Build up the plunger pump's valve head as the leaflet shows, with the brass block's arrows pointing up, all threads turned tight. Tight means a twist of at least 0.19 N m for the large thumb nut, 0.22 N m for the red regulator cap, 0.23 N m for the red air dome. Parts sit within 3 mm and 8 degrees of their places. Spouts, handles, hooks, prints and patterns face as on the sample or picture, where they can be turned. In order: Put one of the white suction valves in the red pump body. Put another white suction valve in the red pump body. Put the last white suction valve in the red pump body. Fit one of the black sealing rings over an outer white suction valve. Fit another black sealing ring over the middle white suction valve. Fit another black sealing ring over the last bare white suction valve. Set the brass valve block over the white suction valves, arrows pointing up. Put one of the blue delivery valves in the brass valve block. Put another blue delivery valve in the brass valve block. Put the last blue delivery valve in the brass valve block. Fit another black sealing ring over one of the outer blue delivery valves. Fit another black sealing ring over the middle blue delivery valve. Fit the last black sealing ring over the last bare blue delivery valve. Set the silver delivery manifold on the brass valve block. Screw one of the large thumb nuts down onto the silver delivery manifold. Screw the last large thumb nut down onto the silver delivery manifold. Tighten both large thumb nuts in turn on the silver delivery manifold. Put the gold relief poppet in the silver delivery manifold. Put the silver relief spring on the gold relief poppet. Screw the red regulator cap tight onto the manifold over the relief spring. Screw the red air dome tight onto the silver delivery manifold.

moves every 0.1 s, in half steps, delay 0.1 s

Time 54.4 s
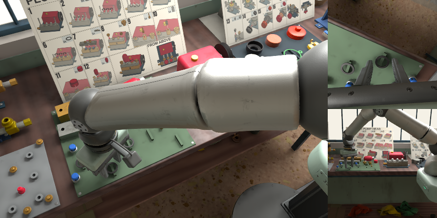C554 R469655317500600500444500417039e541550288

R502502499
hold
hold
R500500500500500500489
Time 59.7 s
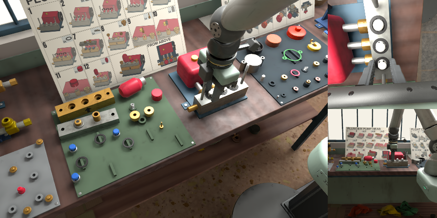C554 R534646367500600500544500410030e571518321

hold
R500502500500500500518
hold
hold
hold
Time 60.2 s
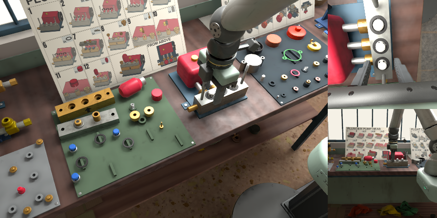C554 R534646367500600500544500410048e570518321

R500494500
R500484500
R498468501
R496448500499500503500
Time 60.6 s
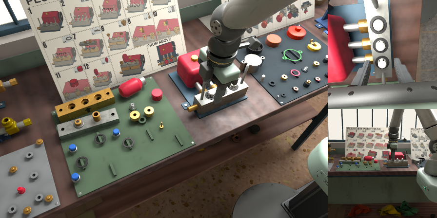C554 R534642367500600500543500410048e573516320

R488432497
R475418498499500503500
R455420499
R435434502499500503500
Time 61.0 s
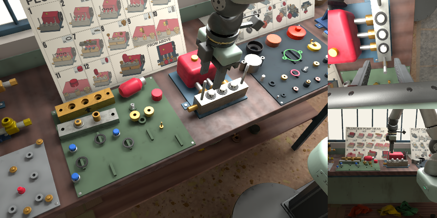C554 R528625366498600499543501410048e581511317

R414458500497500503500
R405484500497500503500
R402504499497500503500
R402518499498500505500e428544502
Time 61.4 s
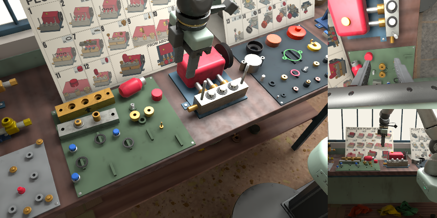C554 R511620366496600498543500410048e575515317

R402526499498500505500e429548504
R402532497498500505500
R405532500498500505500
R405532500498500505500
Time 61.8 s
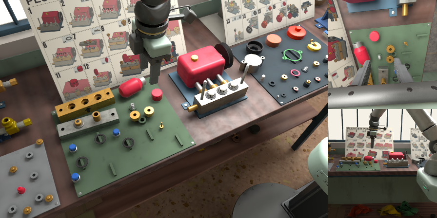C554 R486626366492600496543500410048e556528319

R403534501498500505500
R405534500498500505500
R407534499500500504500
R409534498500500504500
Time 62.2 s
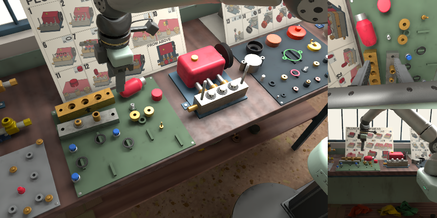C554 R465634366490599495544500410048e543544324

R416534499
R432532501500502504500
R449528499
R469522499499500503500
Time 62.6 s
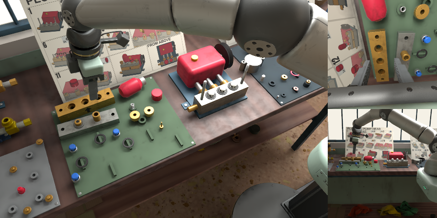C554 R450641365488599494543500410048e535560328

R485516500
hold
hold
hold
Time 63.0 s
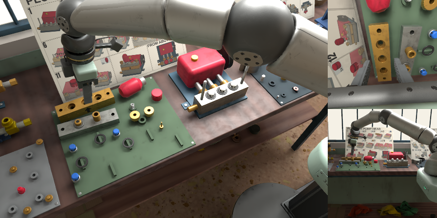C554 R448643365487599494543500410048e534563329

hold
R496516500
R495534498500498500500
R495544498
R495542498
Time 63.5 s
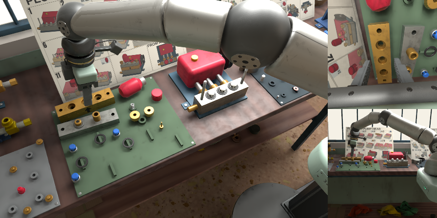C554 R447648365487599494544500410048e532567330

R495532498
R497522499
R499510498500500500500
hold
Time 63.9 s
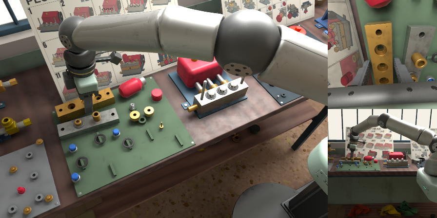C554 R446654365487599494544500410048e531570330

R500500500
hold
R500500500500500500482
hold
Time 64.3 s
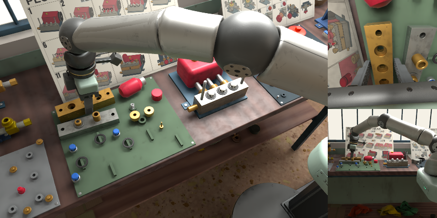C554 R446654365487599494544500410039e531570330

hold
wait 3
R500486500
R503470501
R512442503e510462489
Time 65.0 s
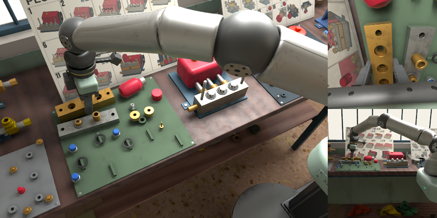C554 R446652365488599494544500410040e532569330

R526424503
R546416505500500500500
R568422508
R583438508
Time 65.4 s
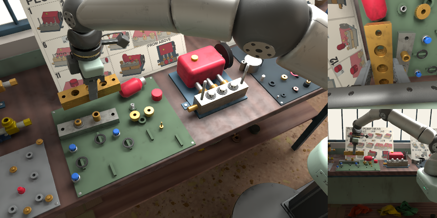C554 R456637366487599494544500410040e539552326

R590452505
R595462505
R597468506
R600474507e558436487
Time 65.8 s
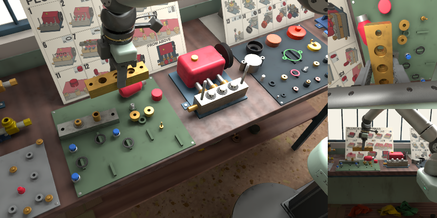C554 R477629367487599494544500410040e552533323

R600478507
R599478505
R599478505
R600478507
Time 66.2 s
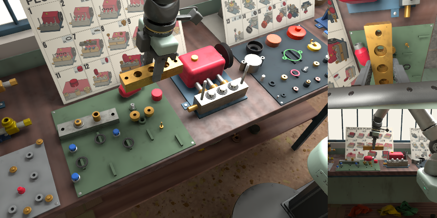C554 R499625368487599494544500410040e566521321

R600480507
R598480507
R597480506
R597482506
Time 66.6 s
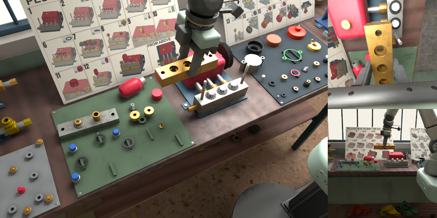C554 R521621369487599494544500410040e582512320

R596486506
R579492505
R564496506
R544500504
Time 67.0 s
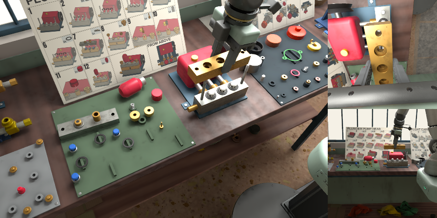C554 R539620371487599494544500410040e594507320

R525502502
R511502499
hold
hold
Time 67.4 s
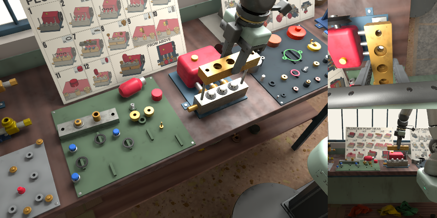C554 R543621371488599494544500410040e596507320

hold
R501496502
R501500502
R501502502
R500504500
R500504500
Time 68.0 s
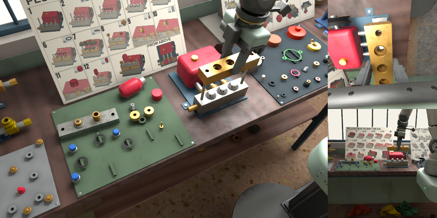C554 R543623371488599494544500410040e595507321

R500506500
R502504499
R502504499
R500502500
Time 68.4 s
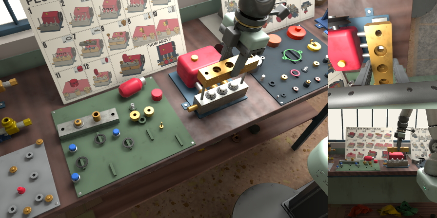C554 R543625371488599494544500410040e593508321

hold
R500496500
hold
hold
R502510499
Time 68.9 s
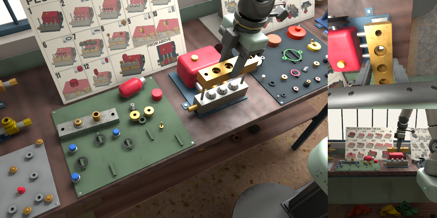C554 R543625371488599494544500410040e593508321

R502524499
R500532500
R501534502
R500536500
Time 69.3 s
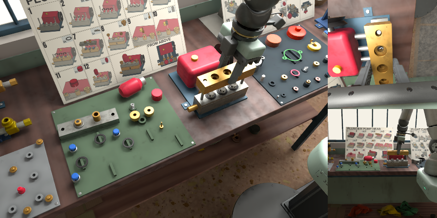C554 R543633371488599494544500410040e587510324

R500532500
R502522499
R502514499
R500508500
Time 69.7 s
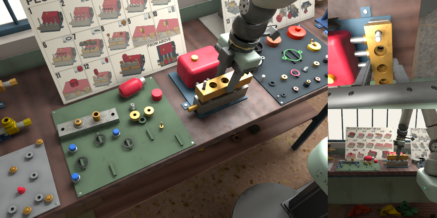C554 R543640371488599494544500410040e583512326

R500508500
R500508500
R500506500
hold
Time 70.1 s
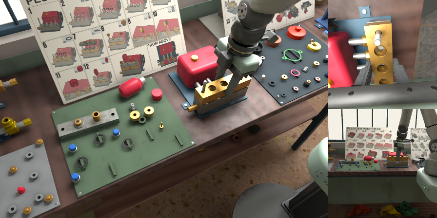C554 R543642371487599494544500410040e581513327

hold
R500496500
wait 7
R500500500500500500510
R500500500500500500508
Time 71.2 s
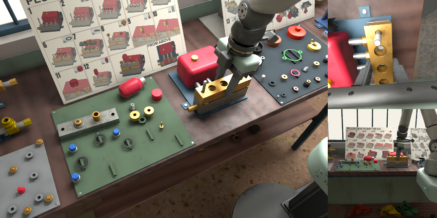C554 R543642371487599494544500410040e581513328

hold
hold
R502498499
R503492501
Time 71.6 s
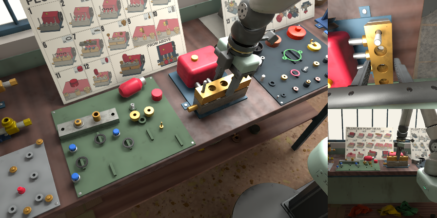C554 R543642371487599494544500410048e581513327

R503480501
R495456498502500499500
R481442491501500497500
R449454480501500497500
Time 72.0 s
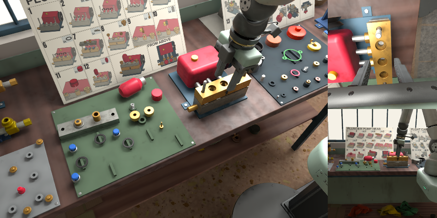C554 R541633370488599494544500410048e586510323

R418474470501500497500
R405494462502500495500
R405506460502500495500
R405514460502500495500
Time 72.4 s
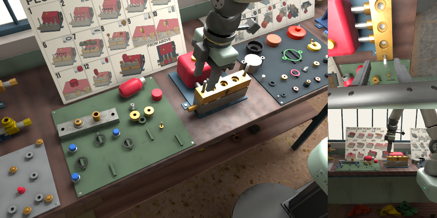C554 R521631362492600496544500410048e578513319

R403518461503500497500
R405520462503500497500
R405522462502500495500e433546474
R405522462502500495500e432550472
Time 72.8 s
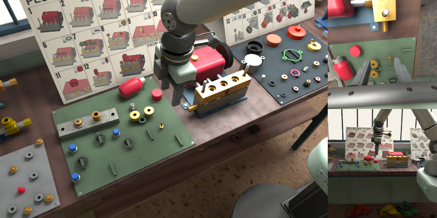C554 R500635354496600498544500410048e562523314

R405522462503500497500
R408522463503500497500
R413524463
R425526471502500499500
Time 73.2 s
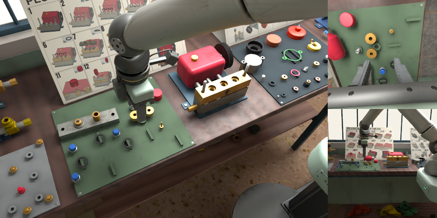C554 R479640345499600499544500410048e549535309

R442524479502500499500
R462520485
R480516490
R491508495
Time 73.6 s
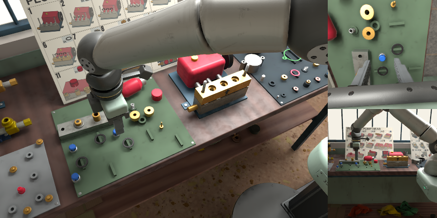C554 R470645342500600500544500410048e543543308

hold
hold
R501502502500500500477
R501514502
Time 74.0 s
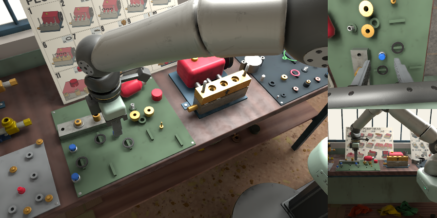C554 R470645342500600500544500410027e542543308

R500526500
R500534500
R499534503
R499526503
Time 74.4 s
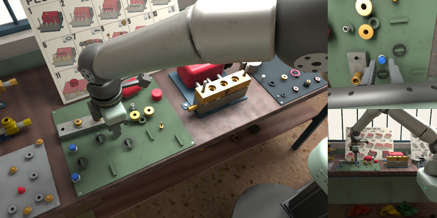C554 R470652342500600500544500410025e540547309

R500516500
R500508500
hold
R500500500
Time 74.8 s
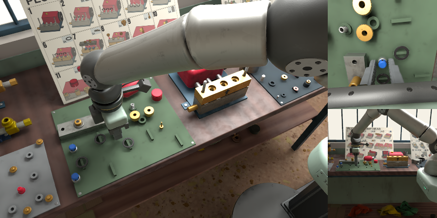C554 R470654342500600500544500410025e539548309

hold
R500500500499500498489
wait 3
R500500500500500500497
hold
hold
R500488500
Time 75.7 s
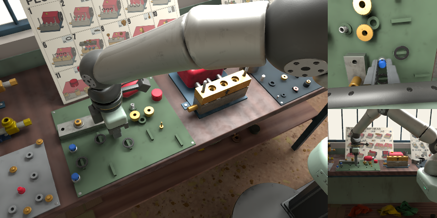C554 R470654342500600500544500410016e539548309

R503472501
R513450505e521470493
R527436510e532456492
R549434519
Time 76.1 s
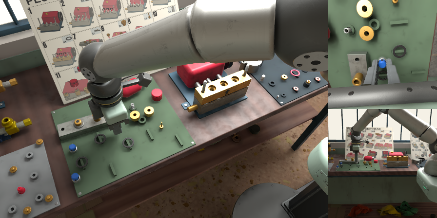C554 R472646343500600500544500410016e544541308

R567442526
R577450533
R581458533
R585464536
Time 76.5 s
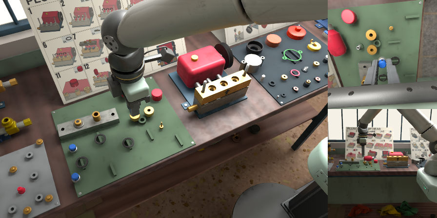C554 R487634349500600500544500410016e556528310

R587466535
R587470537
R587472535
R587472535
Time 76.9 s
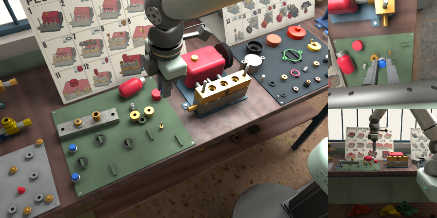C554 R506627357500600500544500410016e570517313

R587472537e561468507
R589474536e560470505
R588478534
R590484538
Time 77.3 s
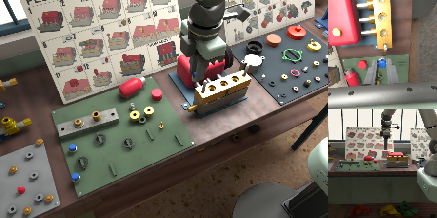C554 R526621365500600500544500410016e584510315

R588494538
R584514534
R575532529
R552546522
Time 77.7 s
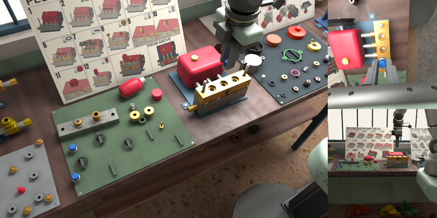C554 R545622373500600500544500410016e592508319

R528550513
R511542504
R504528500
R501512502
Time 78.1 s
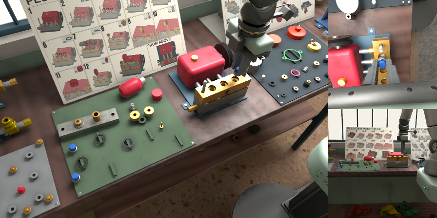C554 R551631375500600500544500410016e587510321

hold
R500500500
hold
hold
R499502498
